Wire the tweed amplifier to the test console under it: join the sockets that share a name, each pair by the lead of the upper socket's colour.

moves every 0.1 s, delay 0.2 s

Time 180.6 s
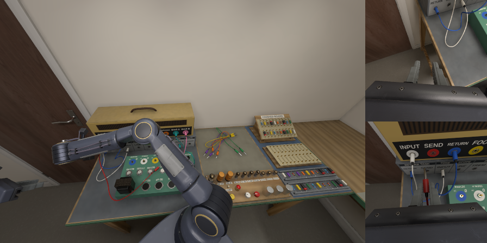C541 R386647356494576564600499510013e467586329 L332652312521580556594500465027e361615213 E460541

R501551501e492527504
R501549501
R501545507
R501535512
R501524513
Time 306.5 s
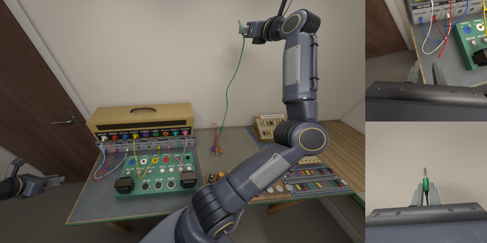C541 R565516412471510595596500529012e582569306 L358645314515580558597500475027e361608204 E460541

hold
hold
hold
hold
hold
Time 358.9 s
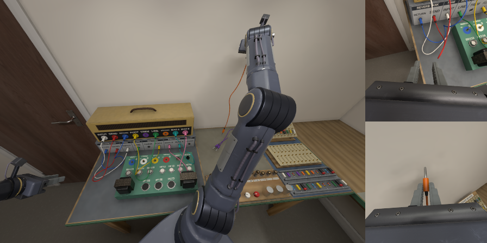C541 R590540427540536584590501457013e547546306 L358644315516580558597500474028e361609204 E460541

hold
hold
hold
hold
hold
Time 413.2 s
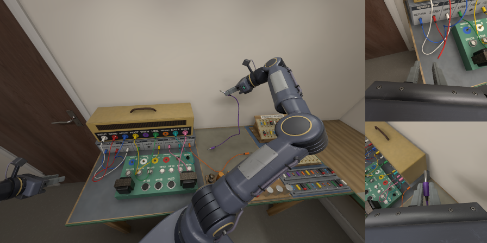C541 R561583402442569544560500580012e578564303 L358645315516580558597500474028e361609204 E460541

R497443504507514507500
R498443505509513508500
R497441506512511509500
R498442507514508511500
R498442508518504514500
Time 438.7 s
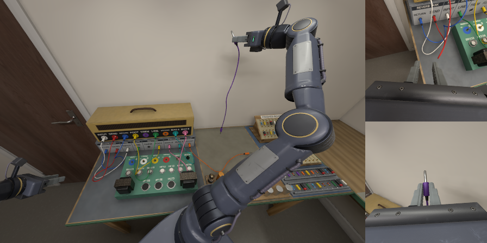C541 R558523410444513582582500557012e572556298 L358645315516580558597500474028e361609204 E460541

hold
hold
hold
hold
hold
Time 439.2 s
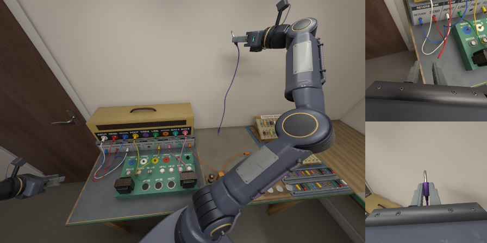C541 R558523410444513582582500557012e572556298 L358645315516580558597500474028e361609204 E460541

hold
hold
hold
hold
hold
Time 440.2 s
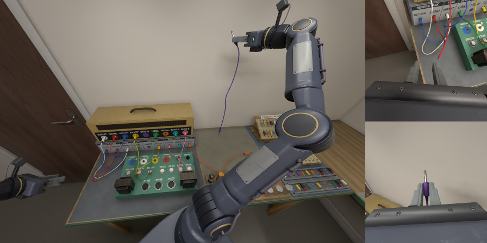C541 R558523410444513582582500557012e572556298 L358645315516580558597500474028e361609204 E460541

hold
hold
hold
R496497494501497500500
R491495489501495500500
R486492483500492500500
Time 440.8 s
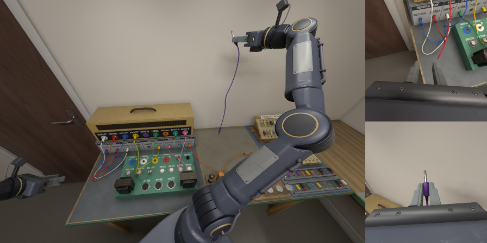C541 R558523410444513582582500557012e572556298 L358645315516580558597500474028e361609204 E460541

R481490479500490500500
R480491479500489500500
R478493479500489500500
R476494478499488499500
R472494475498487498500
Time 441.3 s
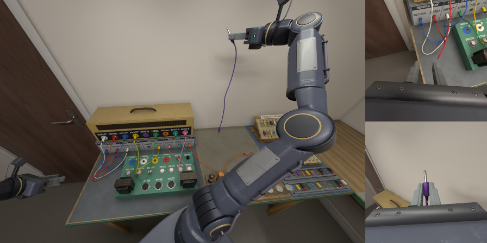C541 R550519402432513572573500569012e571556298 L358645315516580558597500474028e361609204 E460541

R467493471498485498500
R463493467499483497500
R460493466499482497500
R458493467498482497500
R455494467498482496500
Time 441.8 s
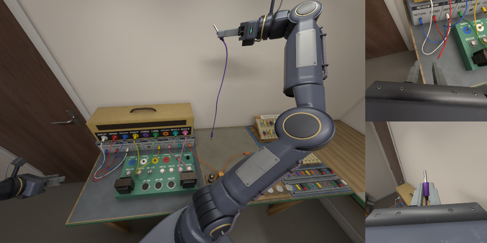C541 R533516389416517551552500585012e569554298 L358645315516580558597500474028e361609204 E460541

R455497468499483496500
R456499470499484495500
R456500472499485495500
R455501475499486495500
R457502477500488494500
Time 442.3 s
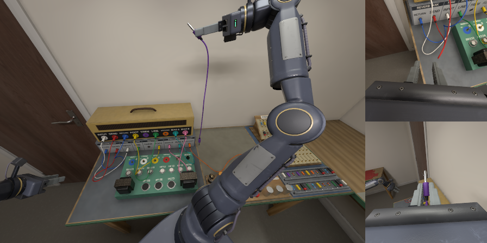C541 R508514373406525522522500597012e563551301 L358645315516580558597500474028e361609204 E460541

R456503478500489494500
R457503481500490495500
R456504482500490495500
R458505484501491495500
R459509486501494494500
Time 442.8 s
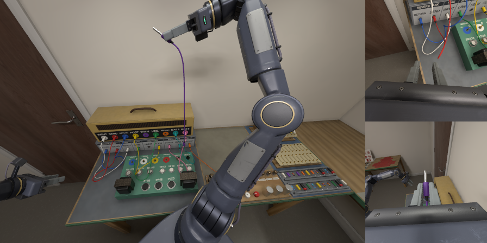C541 R483516361407536499499500600012e555550308 L358645315516580558597500474028e361609204 E460541

R462515490501498492500
R467522494501503490500
R472528498501507488500
R476530501501509487500
R478531502501509487500
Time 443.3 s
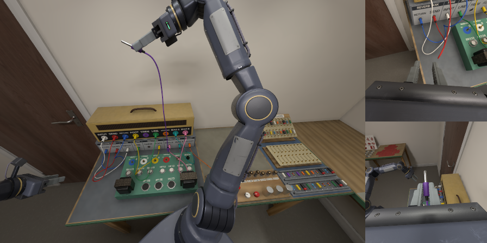C541 R461523356413549493492500600012e546550315 L359645315516580558597500474028e361609204 E460541

R479533501500510487500
R482536499499512486500e490499502
R489541496498515484500e494497497
R496545493497518483500e497495491
R502547492496520484500e498495490
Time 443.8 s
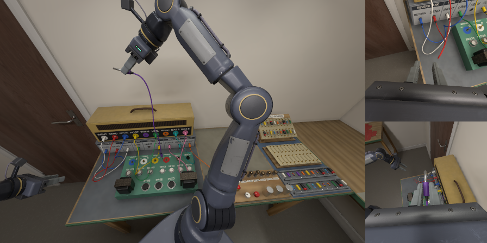C541 R449542357428569508511500599012e541548315 L359645315516580558597500474028e361609204 E460541

R504550493495522484500e496498496
R503552495494523485500
R502552494493522487500
R503550489493521489500
R504548484493521491500
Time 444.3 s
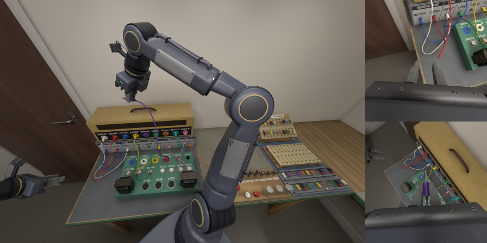C541 R448569354459588523548500588012e539546312 L359644315516580558597500474028e361609204 E460541

R502547482494520494500
R498549482495520496500
R492549486498519499500e487505513
R486549491501518501500
R486549498503515503500
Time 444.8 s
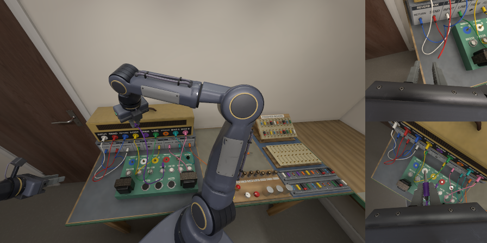C541 R448597347482596523578500562012e534546314 L359644315516580558597500474028e361609204 E460541

R487551504504513503500
R492549510505511503500
R497550514506509503500
R501547518506507503500e486511516
R502546520504507503500e485514519
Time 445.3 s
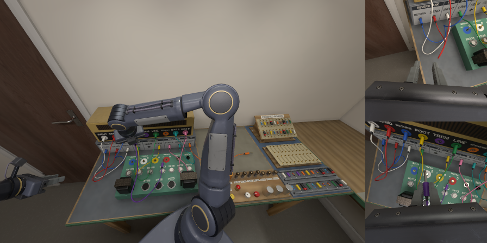C541 R441625347487594533592499538012e524550322 L359644315516580558597500474028e361609204 E460541

R502544522502507502500e483516519
R502540522500508500500e482518519
R502537522499509500500
R501534523498509500500
R500532522496509499500
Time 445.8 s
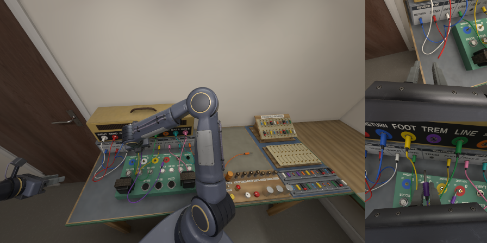C541 R441650358490591540597500525012e515558332 L359645315516580558597500474028e361609204 E460541

R500530519496508499500
R501529516497506500500
R500525512498504501500
R501523509499503500500e492518511
R500520507e493516510
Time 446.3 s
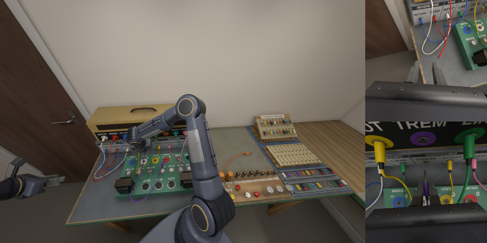C541 R441668369496593536600500510012e508569341 L359645314516580558597500474028e362609203 E460541

R500516504
R501511503
R501506501
hold
hold
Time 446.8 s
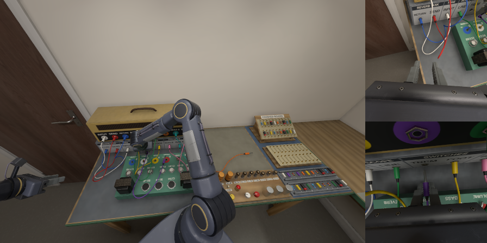C541 R441679373498594535600500507012e504576345 L359645314516580558597500474028e362609203 E460541

hold
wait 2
R502499500
hold
hold
R501499500
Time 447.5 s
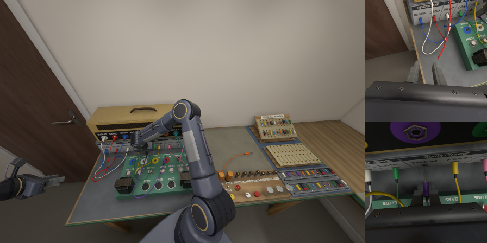C541 R441679373497594535600500507012e504576345 L359645314516580558597500474028e362609203 E460541

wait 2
R500502502
R500505504
R501505505
R501502504
R501501504
R500501504501500500500
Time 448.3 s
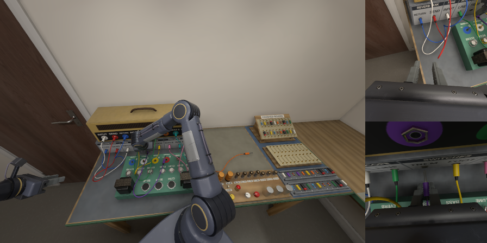C541 R441681375498594535600500507012e504577346 L359645314516580558597500474028e362609203 E460541

R500501505502500501500
R500501505504500501500
R501502506507500501500
R500502507509500501500
R500502506510500501500
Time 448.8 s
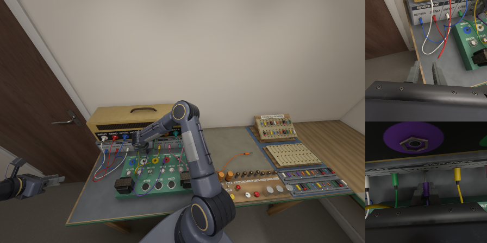C541 R440682377497593537600500507012e503578346 L359645314516580558597500474028e362609203 E460541

R500502505510500501500
R500501507509500501500
R500500508508500501500
R500500510506500501500
R500499510505500501500
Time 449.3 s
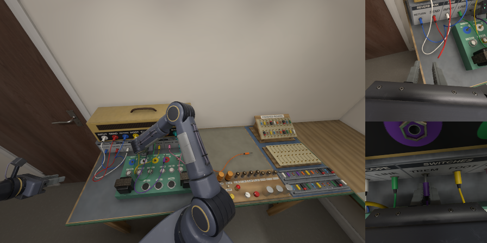C541 R440683380496585552600500507013e498577344 L359645315516580558597500474028e361609204 E460541

R501498507
R501498505
R501498504
hold
hold
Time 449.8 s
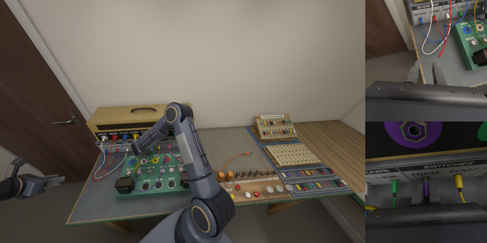C541 R440683381496582556600500507013e496578344 L359645315516580558597500474028e361609204 E460541

R501498507
R500498510
R500498513
R500498515502500500500
R500498516
R500497515
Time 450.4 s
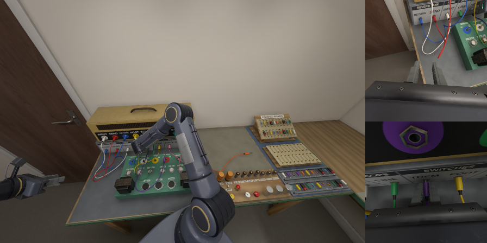C541 R440683383496583556600500507013e496578344 L359645315516580558597500474028e361609204 E460541

R500497512
hold
hold
R500497507
R501497503502500501515
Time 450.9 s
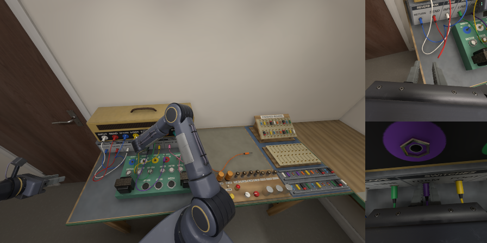C541 R440683385496583556600500507013e496579345 L358645315516580558597500474028e361609205 E460541

R501497502
hold
hold
hold
hold
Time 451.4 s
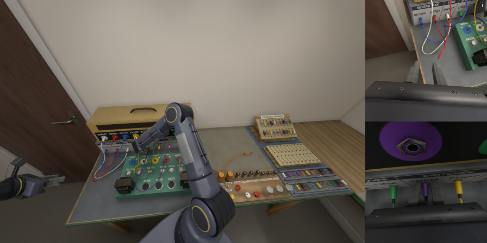C541 R440683384496583556600500507027e496578344 L359645315516580558597500474028e361609204 E460541

R499497501 L502500500
R500490493 L511501503
R502481484499500500500 L523502507499499501500
R505472475 L535503512498498501500e500492512
R506464473 L543505515498497500500e500491516
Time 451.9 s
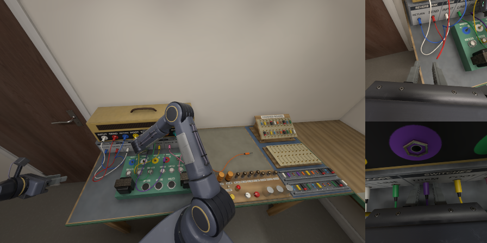C541 R440681382496582557600500507028e497577343 L362645315516580558597500474028e362608204 E460541

R507456476502500500500 L548507516498497500500e501487521
R510451481504500500500 L548506516498497501500e502486525
R517451484504503501500 L549506517498497501500e503487529
R525453487503506501500 L551507517498497500500e505486534
R539464492501511500500 L551507517498497500500e506487536
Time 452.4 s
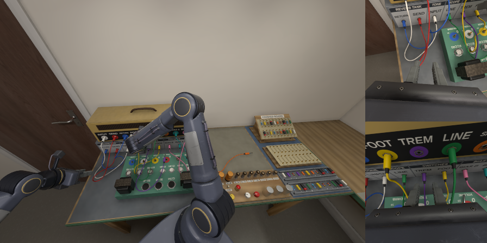C541 R444658370496580559600500507028e505562334 L386649324512582555598500480028e362602213 E460541

R550477498499515499500 L550507517498497500500e508490540
R556490503498518500500 L549507517498497500500e510492541
R557498506497519500500 L548507517498497500500e513494543
R559500506496519500500 L550507517498497500500e517495547
R558500505496519501500 L549506516498497501500e519497546
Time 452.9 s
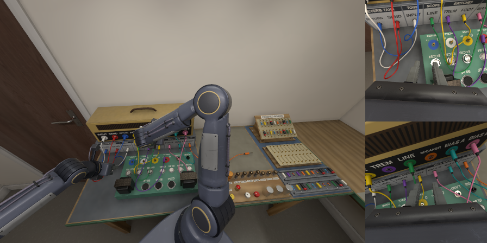C541 R468645368510581558598501482028e521550322 L412653333508585553599500485028e366595233 E460541

R557500505497519501500 L548507515498497500500e523499546
R558501505497519501500 L550507517498497500500e526501546
R557501505497518502500 L548507517498497500500e530502545
R556501505497518502500 L548507516498497500500e532503542
R556503504498518501500 L548506515498497500500e535504540
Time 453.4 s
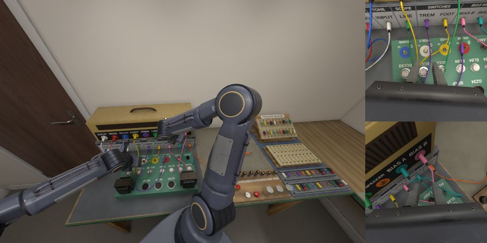C541 R499645370527585546586501449028e535546313 L440657342504587549600500491028e378593258 E460541

R555505503498517501500 L547506515498497500500e537505537
R554507503499515501500 L544507515498498500500e537506533
R554509503500515500500 L540509513499498500500e534507527
R554510502500514500500 L526511507e522507517
R554511501500514500500 L511512502500499500500e510508509
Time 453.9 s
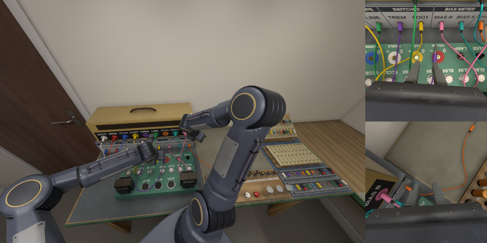C541 R530649372537587532565501424028e541544306 L465662350501589546600500496028e398596279 E460541

R552513500500513499500 L502507500
R552515501500512499500
R552515501501512499500 L500499499
R553516500501512499500
R554516500501512499500
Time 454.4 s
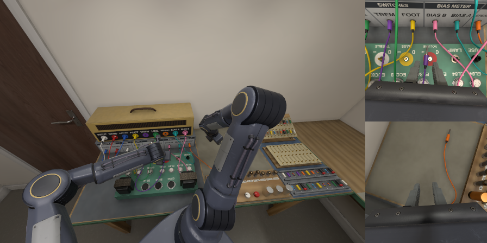C541 R559656373544587522544500410028e544546309 L470666352501589545600500498028e405598284 E460541

R552515501501512499500
R552515501501511498500
R552516500500511498500e513518521
R552516500500512499500e516521520
R550516501501511499500e516522519
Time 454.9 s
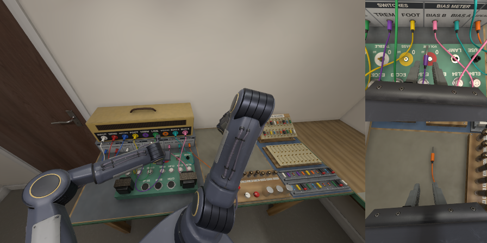C541 R589666374550586512523500403028e547552318 L470666352501589545600500498028e405598284 E460541

R542518501501508499500
R533520500500505499500
R522519500500503499500
R512515500
R505507499
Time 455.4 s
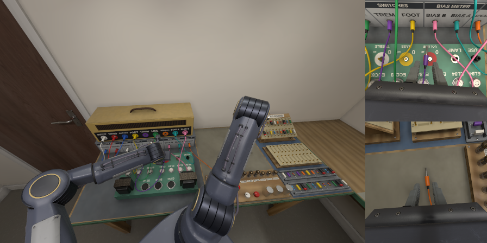C541 R612677374552585503507500400028e555564328 L470666352501589545600500498028e404598284 E460541

R501501499
hold
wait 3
R499498498
hold
hold
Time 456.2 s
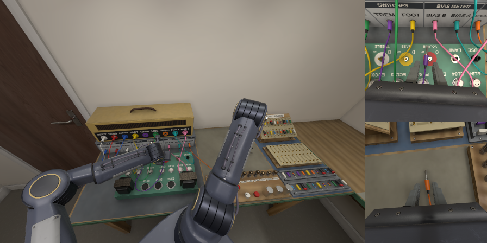C541 R614680374553585503506500400028e557568331 L470666352501589545600500498028e404598284 E460541

hold
L500506501496501500500
L499514502493502500500
L499522502493502500500
L499526501495501500500
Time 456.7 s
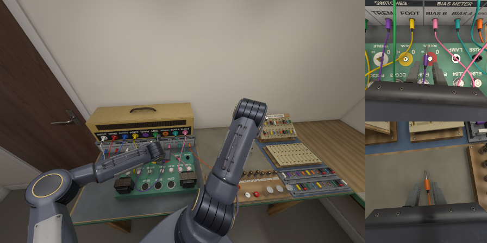C541 R614679374553585503506500400028e557568331 L470668353501591542600500497028e405599284 E460541

L500523500
L500515499
L500507498500500500500
hold
hold
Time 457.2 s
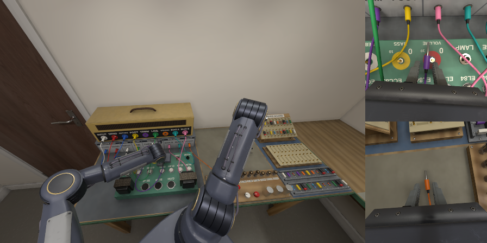C541 R614679374553585503506500400028e557568331 L470678354502593536600500496028e407605287 E460541

L500503498500500500472
hold
hold
hold
hold
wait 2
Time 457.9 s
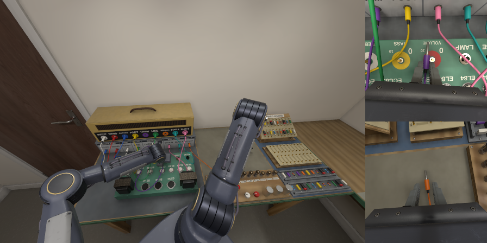C541 R614680374553585503506500400028e557568331 L470678353502593537600500496013e407605287 E460541

hold
L499492496e498500499
L499478494e496492496
L497462494e495482493
L494452495e496475491
L490448499500499500500e497476491
L486449503500498500500e497479491
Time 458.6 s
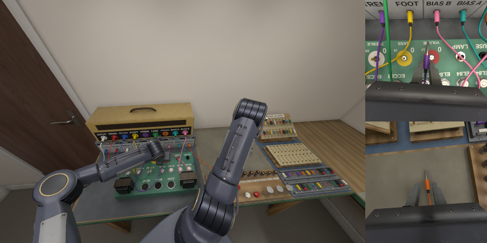C541 R614680374553585503506500400028e557568331 L469670352502593536600500496012e405601285 E460541

L476456508500497500500
L465465512501496500500
R499499499 L457484515501495500500
L454503516501494500500e486509494
L461519517501495500500e489518500
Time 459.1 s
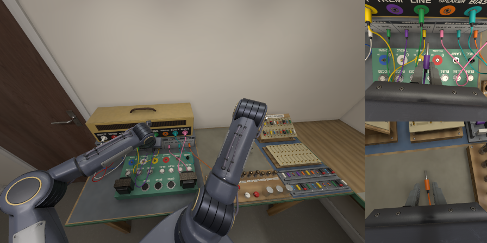C541 R614680374553585503506500400028e557568331 L458646355500593537600500500012e401591279 E460541

L472527518501497500500
L485519517
L494507515
L499500509
hold
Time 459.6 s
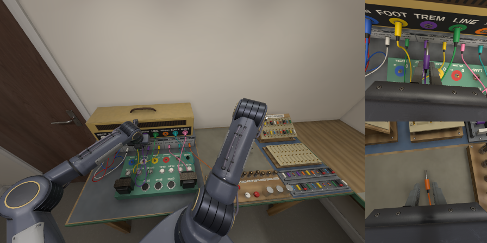C541 R614680374553585503506500400028e557568331 L441654366498593537600499507012e397597279 E460541

hold
hold
L500498503
L499498507
L499499508499500500500
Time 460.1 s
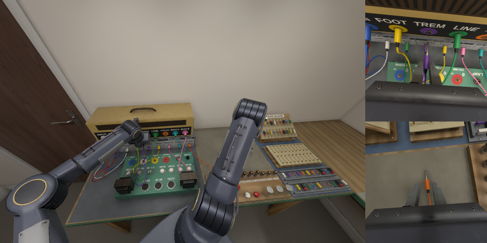C541 R614680374553585503506500400028e557568331 L440654369498593538600500507012e399598280 E460541

L499499507
L499499507
L499499507
L499499508
L499499508502500501500
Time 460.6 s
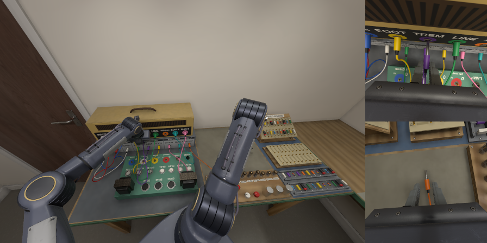C541 R613680374553585503506500400028e557568331 L440654373498593536600500507012e403599283 E460541

L500498505506500501500
L500498501508500500500
L500497501506500500500
L500497504
L499497509e506506505
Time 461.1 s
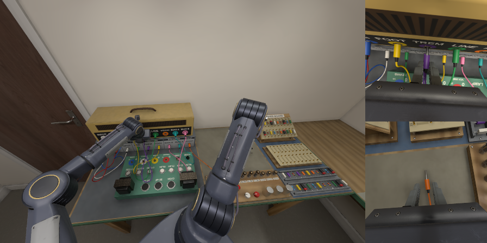C541 R614680374553585503506500400028e557568331 L440654377497591542600500507013e403600283 E460541

L499497514
L499497516
L498498518
L498498515
hold
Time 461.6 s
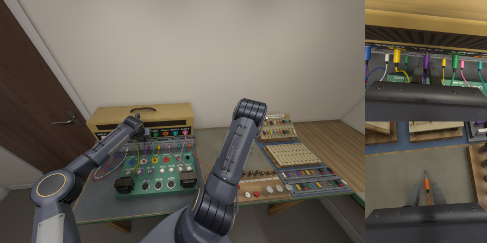C541 R614679374553585503506500400028e557568332 L439654381497591542600500508013e407602287 E460541

L499498508
hold
R500500500
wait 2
L500498504
L500498501504500500515
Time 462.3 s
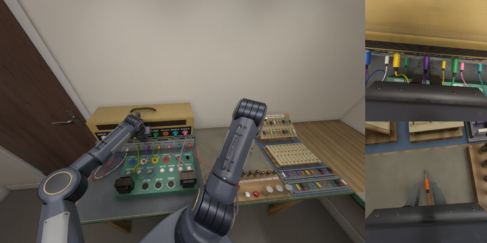C541 R614680375553585503506500400028e557568332 L439654383497591541600500508012e409602288 E460541

L500498500
hold
hold
hold
hold
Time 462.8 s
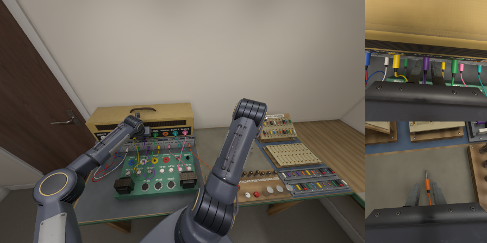C541 R614680374553585503506500400028e557568331 L439653382497590543600500508027e407601286 E460541

L500497497
L501488493
L504479489
L517479489503500500500e500489497
L531486492506500500500e504493500
